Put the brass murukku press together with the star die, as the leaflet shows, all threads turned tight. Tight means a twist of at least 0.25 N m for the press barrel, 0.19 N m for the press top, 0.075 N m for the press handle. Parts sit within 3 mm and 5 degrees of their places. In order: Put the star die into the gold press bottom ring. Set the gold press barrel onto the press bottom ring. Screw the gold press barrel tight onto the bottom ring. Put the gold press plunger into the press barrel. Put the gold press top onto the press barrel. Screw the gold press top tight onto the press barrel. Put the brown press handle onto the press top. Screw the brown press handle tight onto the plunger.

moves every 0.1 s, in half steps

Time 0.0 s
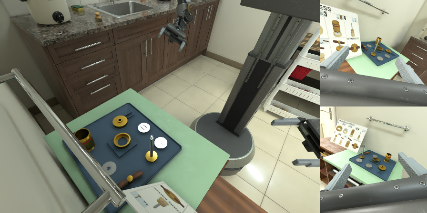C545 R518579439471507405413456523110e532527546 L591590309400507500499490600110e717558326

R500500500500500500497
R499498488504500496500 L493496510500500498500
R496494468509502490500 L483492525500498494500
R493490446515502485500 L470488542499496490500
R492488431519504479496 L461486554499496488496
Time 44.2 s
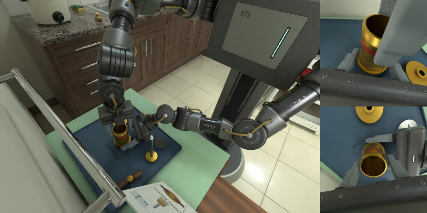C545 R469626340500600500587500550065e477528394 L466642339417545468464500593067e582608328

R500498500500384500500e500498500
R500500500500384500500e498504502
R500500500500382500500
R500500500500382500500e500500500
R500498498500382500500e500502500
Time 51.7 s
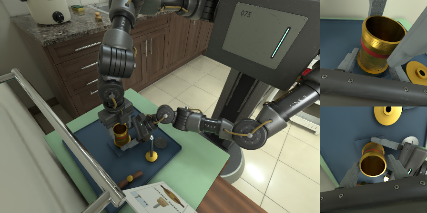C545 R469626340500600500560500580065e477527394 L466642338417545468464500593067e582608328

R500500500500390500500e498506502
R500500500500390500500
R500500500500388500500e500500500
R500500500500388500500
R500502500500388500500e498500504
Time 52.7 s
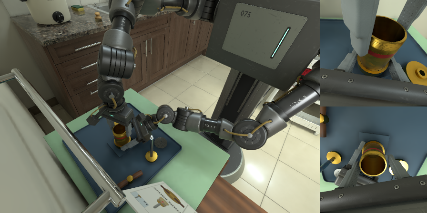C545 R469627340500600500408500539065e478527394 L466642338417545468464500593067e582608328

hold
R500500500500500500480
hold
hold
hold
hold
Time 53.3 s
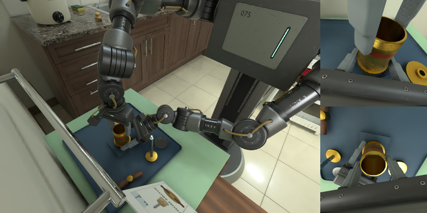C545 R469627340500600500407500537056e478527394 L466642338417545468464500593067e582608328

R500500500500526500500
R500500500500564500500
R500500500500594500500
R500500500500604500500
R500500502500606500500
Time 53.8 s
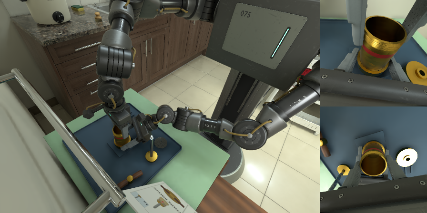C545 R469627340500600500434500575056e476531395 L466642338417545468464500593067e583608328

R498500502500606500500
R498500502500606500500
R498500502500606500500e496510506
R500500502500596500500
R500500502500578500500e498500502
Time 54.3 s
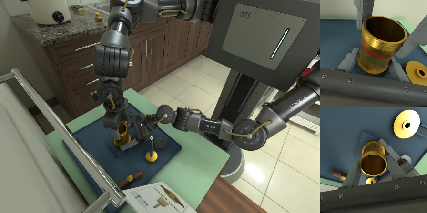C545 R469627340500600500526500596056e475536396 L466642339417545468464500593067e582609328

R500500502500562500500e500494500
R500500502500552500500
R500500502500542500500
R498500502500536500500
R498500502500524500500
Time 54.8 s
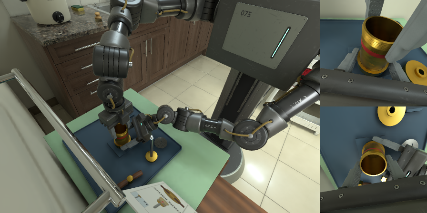C545 R469627339500600500564500577056e475536396 L466642339416545469466500594067e583608328

R498500502500514500500
hold
hold
R500500500500500500500
hold
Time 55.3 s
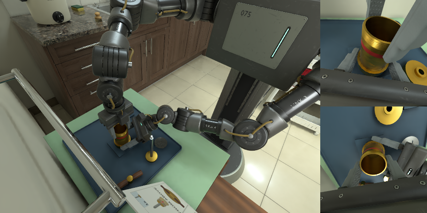C545 R469627339500600500567500574056e475536396 L466642339416545469466500594067e583608327

hold
hold
R500500500500500500500
hold
hold
hold
R500500500500502500516
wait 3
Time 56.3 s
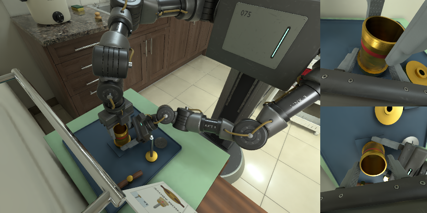C545 R469627339500600500567500574063e475536396 L466642339416545468465500594067e583608328

R500498500500500500500
R500486500498494504500
R498468500494482508500e493462516
R496448498491468514500e493442522
R496434498491458516500e495434524
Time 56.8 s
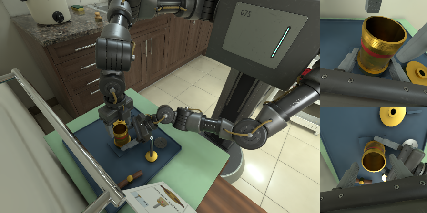C545 R469623339497600497561504579072e474530399 L466642338417545468464500593067e583608328

R505430488491448522500
R513430477491440526496
R530444460492434530500
R545462444496432532488
R559480441498436534500
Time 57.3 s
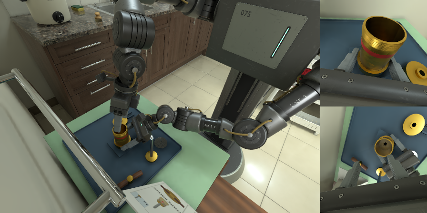C545 R474606332479596482507520598060e477517399 L466642338417545468464500593067e583608328

R567488450500440534491
R570492464500446532500e543474452
R569494478502452532493
R565494488502458530500
R558496493505462526495
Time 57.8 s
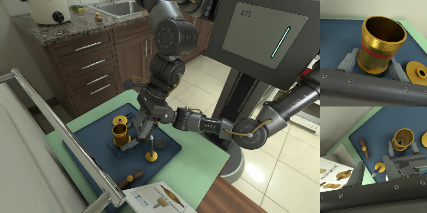C545 R491604324463588470458513590044e487511387 L466642338417545468464500593067e582608328

R548500497505468522500
R534508498505474520497
R520514499503480516500
R510518499503484514500
R504514500502490508500
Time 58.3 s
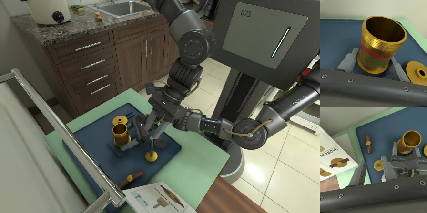C545 R499605323457583464439502579036e494511380 L466642338417545468464500593067e583608328

hold
hold
R500500500500500500500
hold
R500504500
R500516500
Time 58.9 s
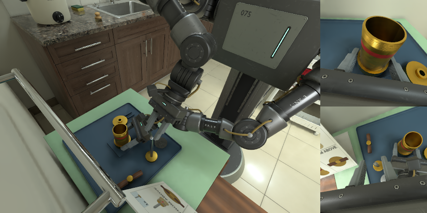C545 R499607323456582463436500577036e495512380 L466642338417545468464500593067e583608328

R500530498
R500538498
R500542498
R500538500
R502534500e505520490
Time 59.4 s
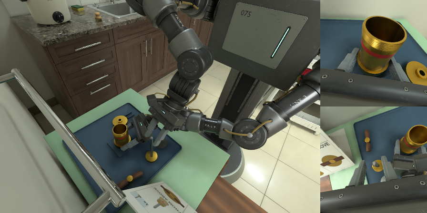C545 R499616323456582463436500577036e494519377 L466642338417545468464500593067e583608328

R502524500e504514492
R502518500
hold
hold
R500500500
hold
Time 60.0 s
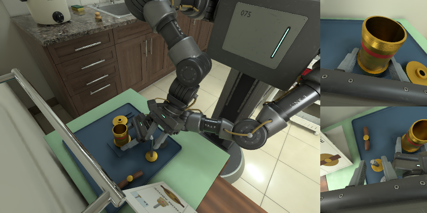C545 R499620323456582463436500577036e495522376 L466642338417545468464500593067e583608328

R500500500500500500464
hold
hold
hold
hold
R500484500500498500500
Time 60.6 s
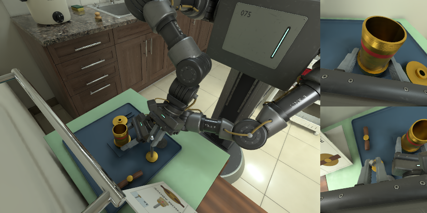C545 R499620323456582463436500577011e495522376 L466642338417545468464500593067e583608328

R500466498500494500500
R500442498500488500500
R502428500500486500500
R498412502502482500500
R492406506502478498500e479428559
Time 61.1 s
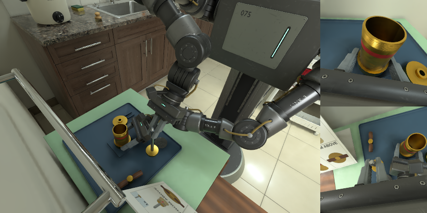C545 R499606323460582460429500570011e492511383 L466642338417545468464500593067e583608328

R469414514500476498500e459438582
R446436527498474500500e440462601
R430462536498474500500e432488608
R426482540500476500500
R428492538500478500500
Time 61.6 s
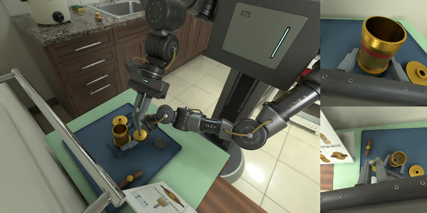C545 R486592330470583452415500553011e478503406 L466642338417545468464500593067e583608328

R436494535498480502500
R442496531498484502500
R450496527498486502500
R457498524498488500500
R463498520498490500500
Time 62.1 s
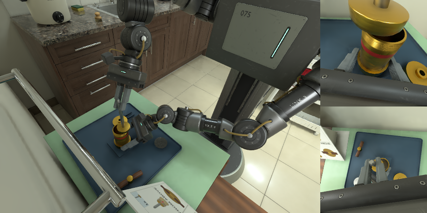C545 R473592336476582448409500541011e469508426 L466642338417545468464500593067e583608328

R475504515498494500500e490508530
R488510507
R498510502
hold
R500500500
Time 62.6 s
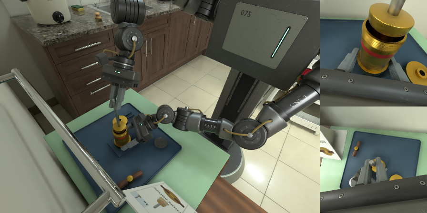C545 R468594339478581446407500538011e467510430 L466642338417545468464500593067e583608328

hold
R502498500500498500500
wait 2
R500498500
R500500498
hold
R502504498
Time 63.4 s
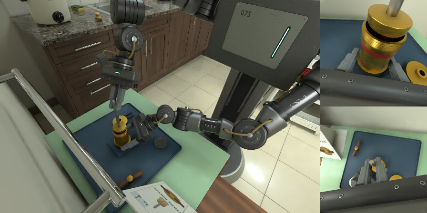C545 R469594338479581446407500537011e467510429 L466642338417545468464500593067e583608328

R502506500
R502508500
R500508500
R500508500
R500506502
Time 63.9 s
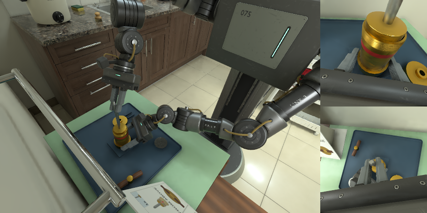C545 R469596338479581446407500537011e467512429 L466642338417545468464500593067e583608328

hold
hold
hold
R500514500
R500534500
R502550500
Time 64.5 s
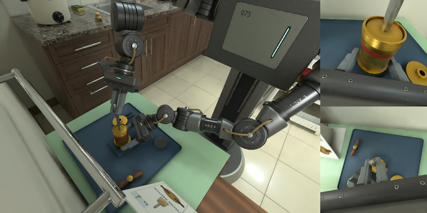C545 R469600338479581446407500537011e466514428 L466642338417545468464500593067e583608328

R500554500
R502552500
R502544500e497526490
R502536500
R500530502
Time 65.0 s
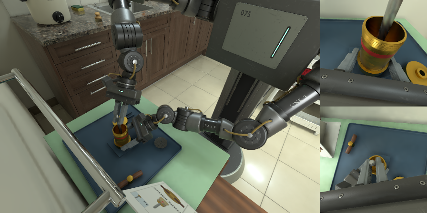C545 R469612338479581446407500537011e465523426 L466642338417545468464500593067e583608328

R500522502
R500518500500500500529
hold
hold
hold
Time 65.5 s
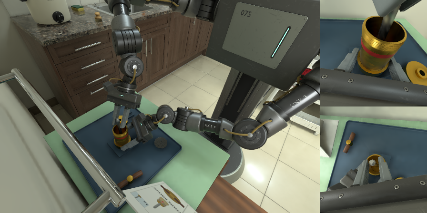C545 R469616338479581446407500537030e464525425 L466642338417545468464500593067e583608328

hold
hold
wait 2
R500486502506498500500
R500472504512494503500
R502458504516488503500
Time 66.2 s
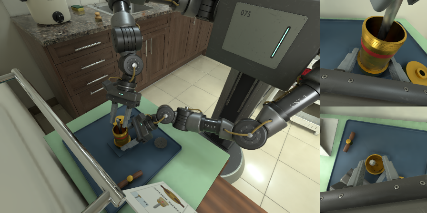C545 R469614339479583448406498535040e465522424 L466642338417545468464500593067e583608328

R502460508520484501506
R497478518524482501500
R492504530526480501511e502494496
R490534543528478502500e496516500
R485552551528476500509
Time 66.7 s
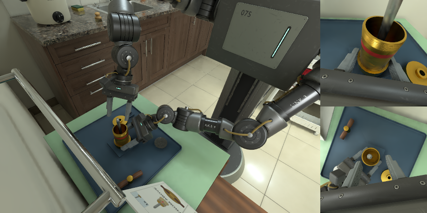C545 R468611344485592463402492518055e466518423 L466642338417545468464500593067e583608328

R485560555528476498500e492536502
R485558553526476497507e492538502
R487558553524478497500
R487552549522480497506
R490546543520482497500
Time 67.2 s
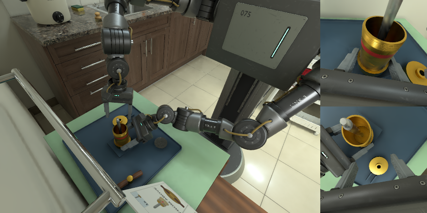C545 R464626358493598482400492496078e465525422 L466642338417545468464500593067e583608328

R490542540518482495505
R492540536516484495500e498524494
R492534530514486497500e498530494
R495530522512488497500e501530488
R497528514510488497500
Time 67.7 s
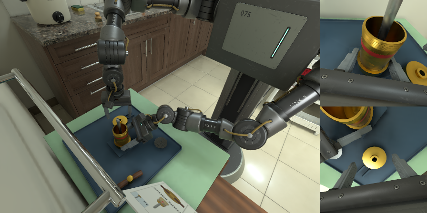C545 R462635365498600494401497483083e465532420 L466642338417545468464500593067e583608328

R500524508508490496500
R500520504506494498500
hold
R502504500502498500500
hold
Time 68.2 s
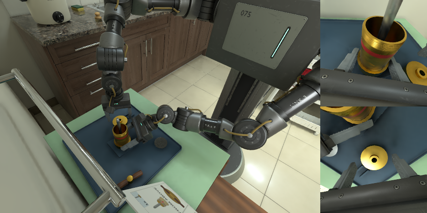C545 R462640367500600500403500477083e465534417 L466642338417545468464500593067e583608328

hold
hold
R498512502
R498522502
R500528502
